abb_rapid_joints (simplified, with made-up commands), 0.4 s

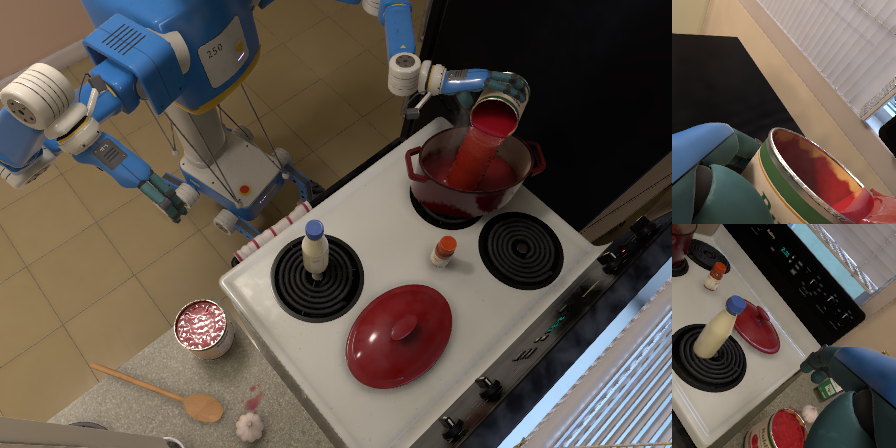R joints 1 96 53 100 -82 105 -165, 388 -475 305, 0 0 -100, 100 0 0, 96, tips 15 -37 106, 21 130 107, 4 130 108. L joints 79 41 -62 82 -8 -72 91, 814 127 228, 84 17 -51, -47 -24 -85, 93, tips 15 10 123, 21 -98 125, 4 -98 125. Torso joints 494. Base. Camera 882 -647 1048, -23 38 -90, 83 56 2
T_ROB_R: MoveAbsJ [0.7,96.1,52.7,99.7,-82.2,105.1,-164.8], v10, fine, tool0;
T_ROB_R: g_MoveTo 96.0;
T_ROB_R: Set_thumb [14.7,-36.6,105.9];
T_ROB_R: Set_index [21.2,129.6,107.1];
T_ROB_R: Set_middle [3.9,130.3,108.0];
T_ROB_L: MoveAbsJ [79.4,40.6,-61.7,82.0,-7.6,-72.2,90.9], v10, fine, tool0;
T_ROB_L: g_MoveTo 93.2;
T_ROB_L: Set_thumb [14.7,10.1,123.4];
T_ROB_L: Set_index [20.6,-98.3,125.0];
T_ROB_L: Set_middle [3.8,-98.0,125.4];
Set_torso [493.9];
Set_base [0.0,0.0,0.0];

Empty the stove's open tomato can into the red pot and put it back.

T_ROB_R: MoveAbsJ [0.6,95.7,52.9,100.1,-82.5,105.1,-164.7], v10, fine, tool0;
T_ROB_R: Set_thumb [14.8,-36.9,105.7];
T_ROB_R: Set_index [21.1,130.2,107.3];
T_ROB_R: Set_middle [3.9,130.4,107.7];
T_ROB_L: MoveAbsJ [80.9,41.1,-65.1,81.9,-8.6,-71.3,84.0], v40, fine, tool0;
T_ROB_L: g_MoveTo 78.0;
T_ROB_L: Set_thumb [15.8,-20.4,127.4];
T_ROB_L: Set_index [20.2,-78.0,127.1];
T_ROB_L: Set_middle [4.1,-87.5,125.4];
Set_torso [496.0];
Set_base [0.1,0.0,0.0];
